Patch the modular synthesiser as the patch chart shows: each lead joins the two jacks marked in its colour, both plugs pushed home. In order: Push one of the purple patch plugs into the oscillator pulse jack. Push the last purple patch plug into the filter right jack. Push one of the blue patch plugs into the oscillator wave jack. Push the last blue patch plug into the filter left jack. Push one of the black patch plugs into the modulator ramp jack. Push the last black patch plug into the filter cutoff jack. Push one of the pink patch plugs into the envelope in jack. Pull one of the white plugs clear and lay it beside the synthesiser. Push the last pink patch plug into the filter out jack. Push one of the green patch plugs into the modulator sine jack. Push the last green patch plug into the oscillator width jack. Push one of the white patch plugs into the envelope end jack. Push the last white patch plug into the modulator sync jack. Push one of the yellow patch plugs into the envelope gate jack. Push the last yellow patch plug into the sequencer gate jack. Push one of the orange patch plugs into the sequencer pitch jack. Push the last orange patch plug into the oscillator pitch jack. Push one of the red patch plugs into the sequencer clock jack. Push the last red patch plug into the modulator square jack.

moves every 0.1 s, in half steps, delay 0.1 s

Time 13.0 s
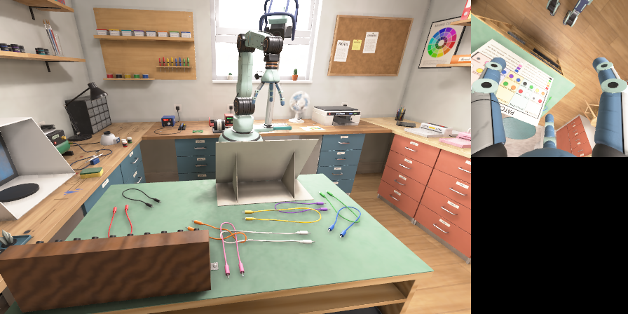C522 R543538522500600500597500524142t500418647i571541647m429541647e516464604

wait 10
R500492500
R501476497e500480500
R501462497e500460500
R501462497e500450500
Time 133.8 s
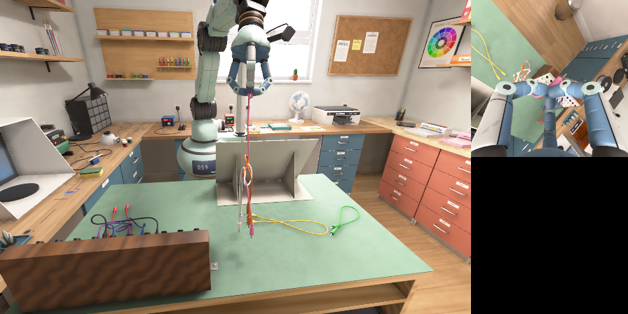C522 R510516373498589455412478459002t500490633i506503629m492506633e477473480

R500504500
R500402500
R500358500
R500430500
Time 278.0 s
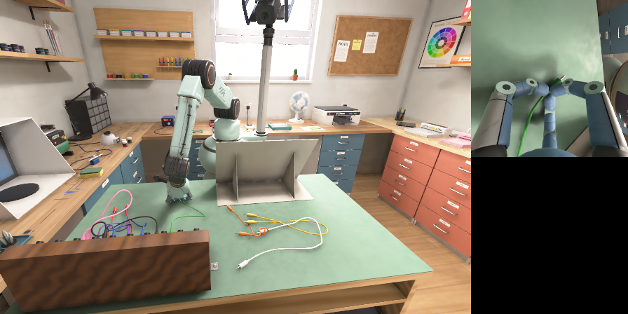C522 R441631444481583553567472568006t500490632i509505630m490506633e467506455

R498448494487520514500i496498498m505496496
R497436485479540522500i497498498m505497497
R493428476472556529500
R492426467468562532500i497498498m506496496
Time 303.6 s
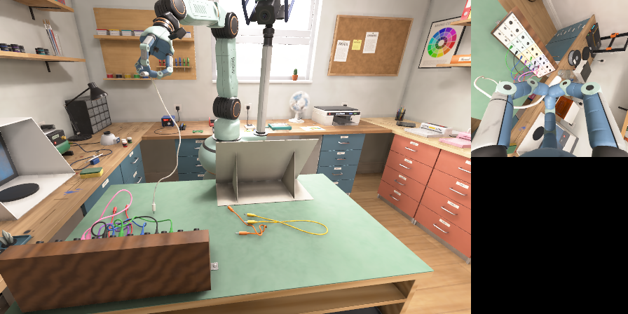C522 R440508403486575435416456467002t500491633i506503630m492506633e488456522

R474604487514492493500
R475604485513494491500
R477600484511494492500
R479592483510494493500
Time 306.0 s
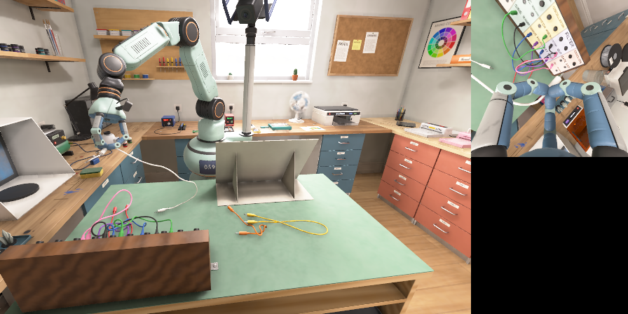C522 R405557392503587450416475452002t500491633i506503630m492506633e447467491

B500482500
B500489500
hold
hold
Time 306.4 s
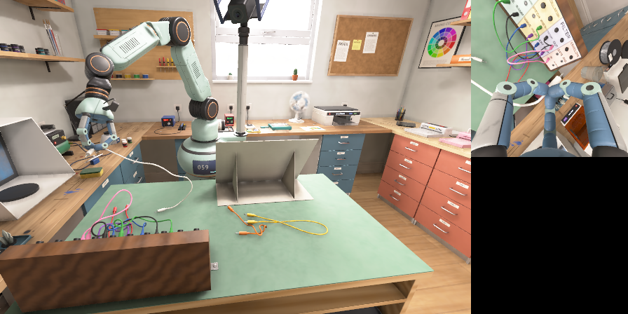C522 R398557391503587450416475452002t500491633i506503630m492506633e439467490

B500500500
hold
R496512498502500499500
R497526495503500498500
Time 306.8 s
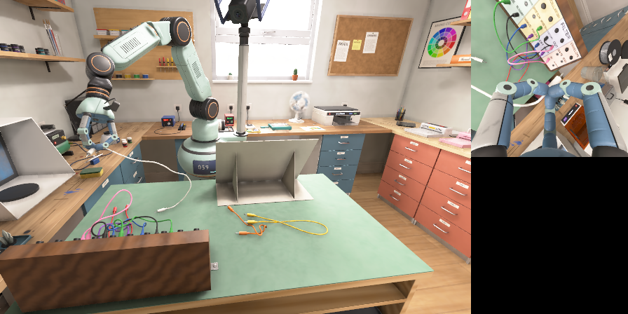C522 R398557392503587450416475452002t500491633i506503630m492506633e439467490

R495540482508496502500
R487550468512490506500
R479560449515486511500
R477564438516484516500
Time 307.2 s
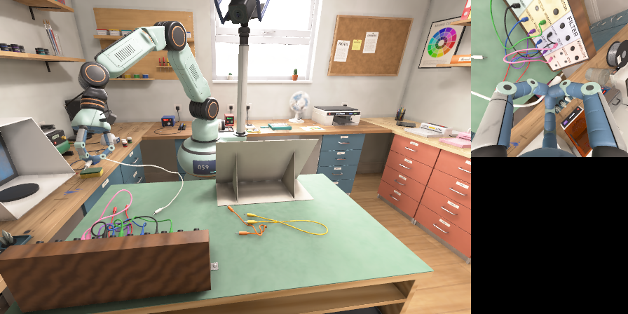C522 R396566387503590456419476446002t500491633i506503630m492506633e435472483

R475566432516482520500
R473562433513482522500t500505496i497498498m506495495
R474564435512484524500m507495495
R478568437513486525500t500506496
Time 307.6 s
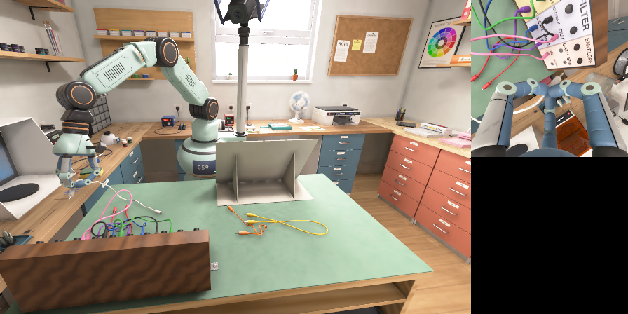C522 R390580373494594467431473433002t500491633i505503630m492506633e430487467

R483570444512488524500
R490570454511490519500
R494558470506494513500
R499542484
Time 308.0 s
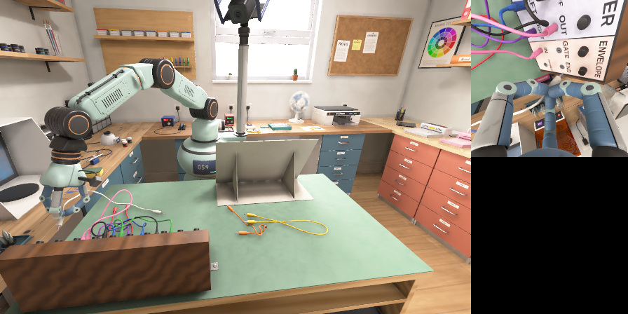C522 R387596362483595475441470425001t500491633i505503630m492506633e428506454

R498520494t500505497m506495495
R500508500500500500500t500504497i498499499m505495496
hold
R500500500
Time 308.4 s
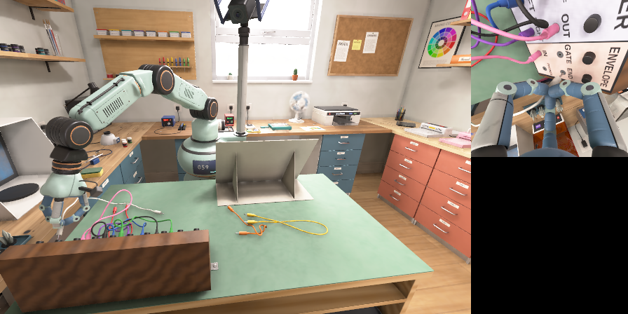C522 R386600360482595476442469425002t500491633i505503630m492506633e428511452

hold
hold
hold
R495506496501500502500
R491512494
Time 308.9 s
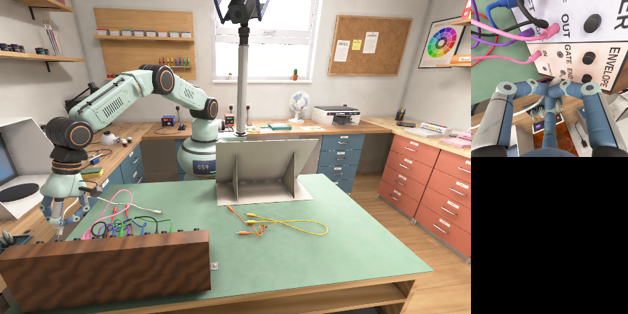C522 R386600360481595475442469425002t500491633i505503630m492506633e428511452

R493514493
R495510493498500501500
R499504496
hold
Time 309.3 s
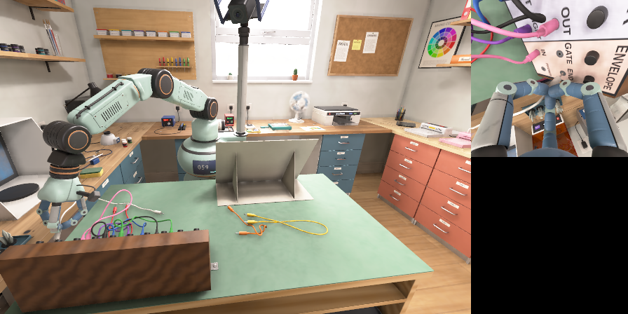C522 R385602359481595476442469425002t500491633i505503630m492506633e428514451

hold
hold
hold
R494504499
R489510498t500505497i498498499m506495496
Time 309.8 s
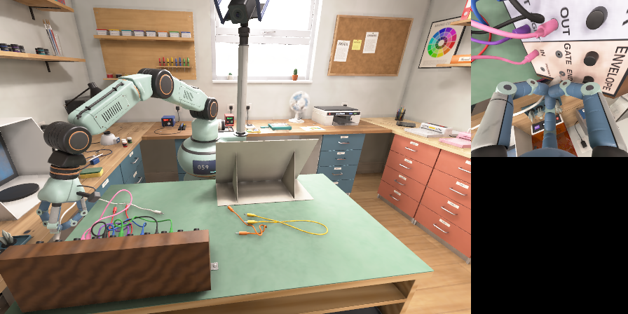C522 R385602359480595475442468425002t500491633i505503630m492506633e428514450

R489510498
R492508498m506495495
R493504497i497498498
R498504497
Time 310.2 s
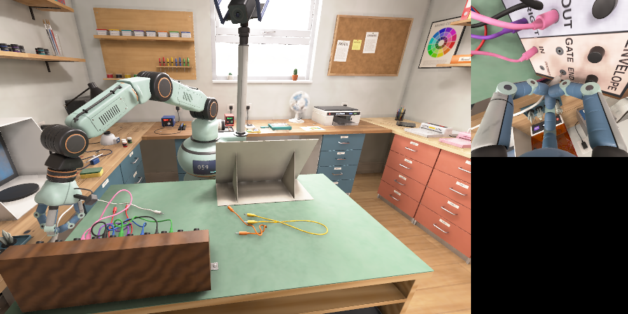C522 R383604358480595475442469425001t500491633i505503631m492506634e426517450

R509500492
R517496486
R514500485m507495495
R506506488t500506496i496498497m508494494
